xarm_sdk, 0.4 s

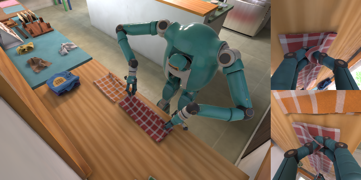R 418 -175 828, 46 34 -82, -89 8 -46, 0, tips 0 -2 142, 12 6 145, -12 6 145. L 450 185 828, 46 -34 -82, 88 8 46, 0, tips 0 2 141, 12 -5 144, -12 -6 145. Base. Camera 935 425 1761, -46 -49 -74, -72 69 0
right.set_servo_cartesian([417.9, -175.1, 828.1, -150.8, 19.7, -84.3])
right.set_gripper_position(0)
right.move_thumb(0.0, -2.0, 141.9)
right.move_index(11.5, 5.9, 145.2)
right.move_middle(-11.5, 6.0, 145.2)
left.set_servo_cartesian([449.6, 185.1, 827.6, 150.8, 19.8, 84.6])
left.set_gripper_position(0)
left.move_thumb(0.0, 1.5, 141.2)
left.move_index(11.5, -5.2, 144.2)
left.move_middle(-11.5, -5.9, 145.2)
base.move(0.0, 0.0, 0.0)

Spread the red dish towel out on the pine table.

right.set_servo_cartesian([408.1, -174.4, 817.2, -147.2, 18.4, -84.0])
right.move_thumb(0.0, 18.7, 128.7)
right.move_index(11.5, -12.5, 135.0)
right.move_middle(-11.5, -12.7, 134.8)
left.set_servo_cartesian([433.6, 187.3, 816.8, 147.1, 18.5, 84.3])
left.move_thumb(0.0, -17.5, 128.8)
left.move_index(11.5, 11.9, 134.8)
left.move_middle(-11.5, 12.4, 135.3)
